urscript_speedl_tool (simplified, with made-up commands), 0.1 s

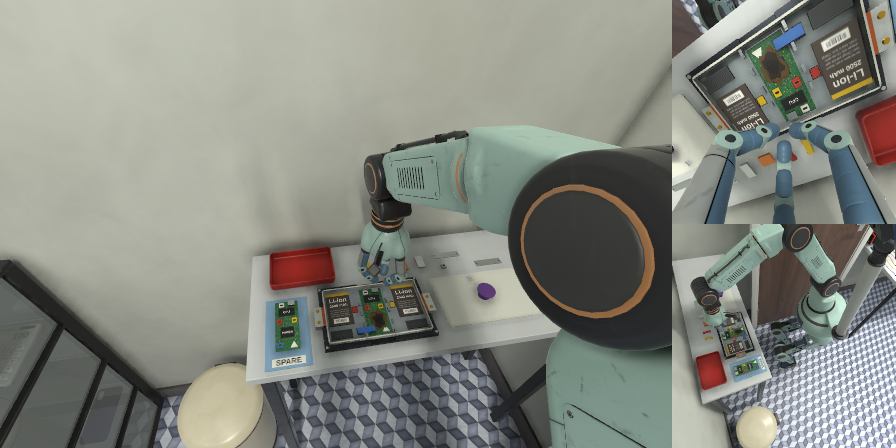R 99 531 406, 4 100 -4, -65 6 76, 14, tips 0 -15 147, 13 8 146, -13 8 146. Base. Camera 1390, 0 68 73, 100 0 0

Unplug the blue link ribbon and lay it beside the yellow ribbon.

speedl(in_tool([0.138, -0.051, -0.002, -0.08, -0.05, -1.77]), a=5)
rq_move(230)
set_thumb([0.000, 0.000, 0.000])
set_index([0.000, 0.000, 0.000])
set_middle([0.000, 0.000, 0.000])
set_base([0.000, 0.000, 0.00])
